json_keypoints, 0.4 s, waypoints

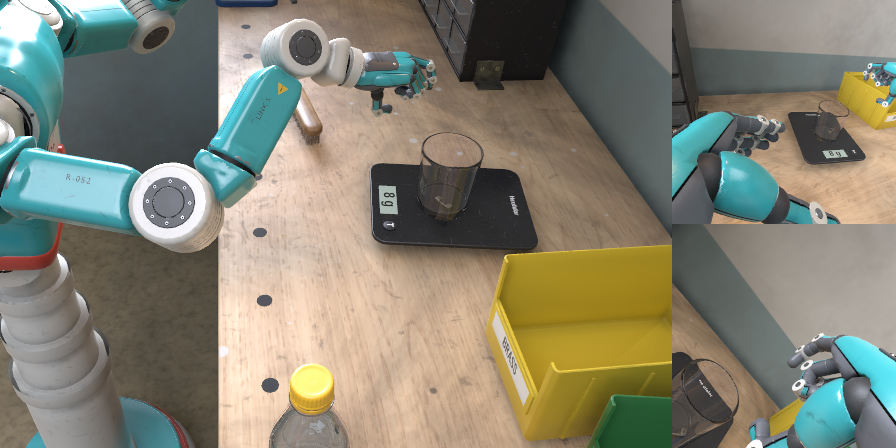R 525 -99 193, 52 6 -85, 85 3 52, 29, tips 10 4 72, 10 57 73, 4 29 49, -7 27 43, -14 26 39. L 380 147 221, 2 -87 -50, -100 -2 -1, 63, tips 10 8 81, 14 -69 82, 3 -70 83, -8 -70 80, -19 -69 68. Camera 302 -754 612, 16 72 -67, 98 -17 5
{"right": {"points": [463.5, -105.2, 295.6, 504.6, -99.3, 180.5, 546.4, -97.8, 205.8], "thumb": [9.8, 4.3, 72.2], "index": [10.0, 57.0, 72.9], "middle": [4.0, 29.1, 48.9], "ring": [-6.5, 26.5, 43.5], "little": [-14.0, 26.2, 39.1]}, "left": {"points": [377.3, 251.2, 281.0, 338.3, 146.3, 221.0, 421.7, 147.9, 221.9], "thumb": [9.9, 7.6, 81.4], "index": [13.9, -69.4, 82.1], "middle": [2.6, -69.7, 82.7], "ring": [-8.3, -70.2, 80.2], "little": [-18.6, -68.6, 67.6]}}

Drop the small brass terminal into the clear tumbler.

{"right": {"points": [441.3, -106.9, 304.0, 482.1, -100.9, 188.7, 523.7, -99.3, 213.8], "thumb": [9.7, 4.1, 72.1], "index": [10.0, 56.7, 73.0], "middle": [4.1, 29.1, 49.0], "little": [-13.5, 26.2, 38.6]}, "left": {"points": [377.7, 251.7, 280.8, 338.7, 146.8, 220.7, 422.1, 148.5, 221.7]}}
